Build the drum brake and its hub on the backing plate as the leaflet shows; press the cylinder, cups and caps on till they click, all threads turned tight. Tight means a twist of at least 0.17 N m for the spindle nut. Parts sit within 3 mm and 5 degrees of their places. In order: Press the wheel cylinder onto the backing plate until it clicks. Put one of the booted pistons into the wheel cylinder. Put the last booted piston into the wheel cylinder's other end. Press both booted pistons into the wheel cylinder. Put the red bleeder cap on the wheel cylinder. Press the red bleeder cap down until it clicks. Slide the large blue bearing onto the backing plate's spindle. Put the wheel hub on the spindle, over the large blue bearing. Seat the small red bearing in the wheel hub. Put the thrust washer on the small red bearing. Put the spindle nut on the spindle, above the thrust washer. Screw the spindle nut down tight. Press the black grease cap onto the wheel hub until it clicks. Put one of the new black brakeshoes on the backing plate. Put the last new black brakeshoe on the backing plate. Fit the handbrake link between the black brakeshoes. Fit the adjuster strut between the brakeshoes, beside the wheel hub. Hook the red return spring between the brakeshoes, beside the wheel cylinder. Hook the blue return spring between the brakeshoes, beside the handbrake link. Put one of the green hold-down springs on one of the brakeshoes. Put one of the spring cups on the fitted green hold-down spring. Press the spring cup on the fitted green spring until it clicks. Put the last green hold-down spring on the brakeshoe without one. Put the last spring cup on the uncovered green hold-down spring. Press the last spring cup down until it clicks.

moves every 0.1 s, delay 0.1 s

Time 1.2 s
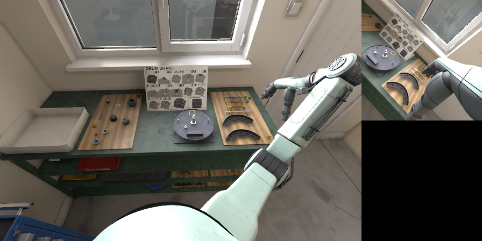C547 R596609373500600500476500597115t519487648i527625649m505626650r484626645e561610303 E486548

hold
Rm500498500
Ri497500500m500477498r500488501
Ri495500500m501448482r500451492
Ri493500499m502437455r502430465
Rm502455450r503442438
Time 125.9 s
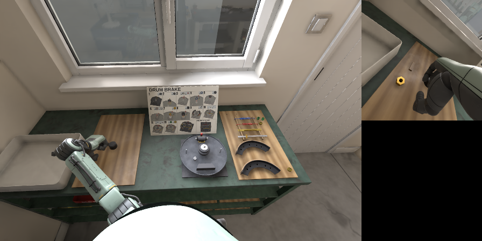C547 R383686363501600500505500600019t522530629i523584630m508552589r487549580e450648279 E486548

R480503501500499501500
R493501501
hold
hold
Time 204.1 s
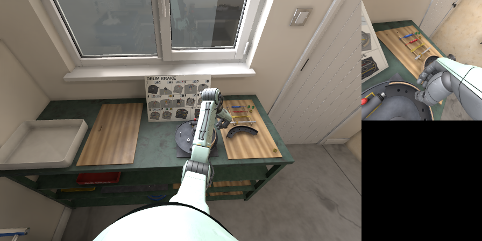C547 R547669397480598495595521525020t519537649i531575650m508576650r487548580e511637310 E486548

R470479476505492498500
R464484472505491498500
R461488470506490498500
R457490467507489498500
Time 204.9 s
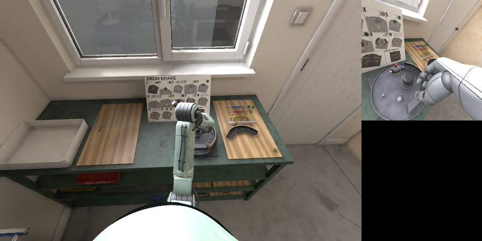C547 R516654374487599510585506553020t519537649i531575650m508576650r487548580e496655286 E486548

R448497463504486501500
R448501464503486501500
R448504465502486501500
R448507466500486502500
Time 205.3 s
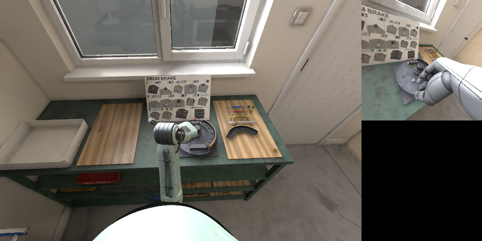C547 R494652358485598516572500569020t519537649i531575650m508576650r487548580e490661268 E486548

R448510467499485502500
R447514469498485501500
R447516470497486501500
R448518470496486501500
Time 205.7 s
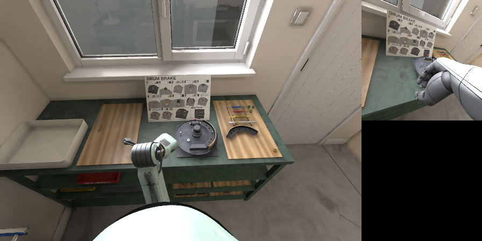C547 R471656344481597512556500583020t519537649i531575650m508576650r487548580e489664255 E486548

R448519470495486500500
R448518470496486500500
R447517470497486501500
R447516469497485501500
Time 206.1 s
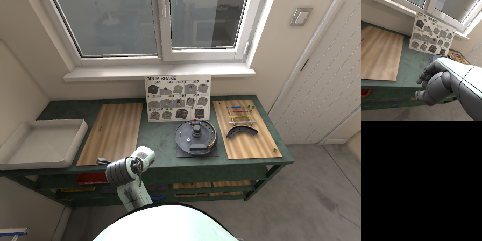C547 R448663330481598503538504592020t519537649i531575650m508576650r487548580e490664248 E486548

R447514468498485501500
R450512470499487501500
R455509472499488501500
R463507476499490502500
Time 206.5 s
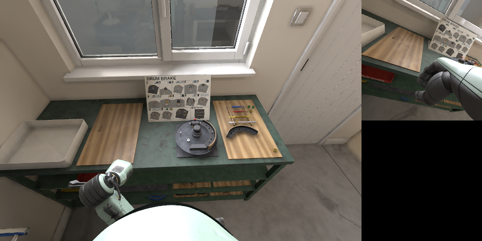C547 R426669317481598497518506598020t519537649i531575650m508576650r487548580e489664246 E486548

R473505482500493502500
R485503490500495502500
R494501496
hold
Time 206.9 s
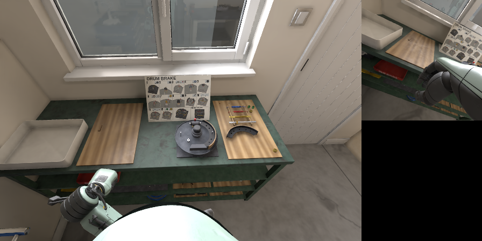C547 R414671309480598495507506600020t519537649i531575650m508576650r487548580e488664246 E486548

hold
hold
B500500498
B500500494
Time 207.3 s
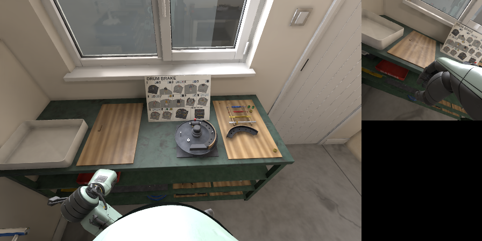C547 R413671309479598495506507600020t519537649i531575650m508576650r487548580e488664246 E486548

B500500488
B500500483
B500500478
R501500501 B500500473
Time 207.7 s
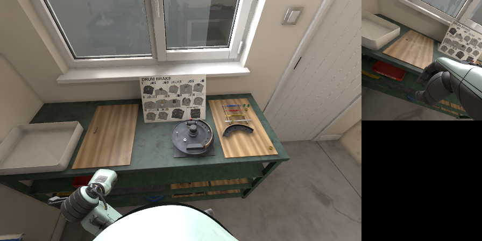C547 R413671309479598495506507600020t519537649i531575650m508576650r487548580e488664246 E486548

B500500467
B500500463
B500500458
B500500454
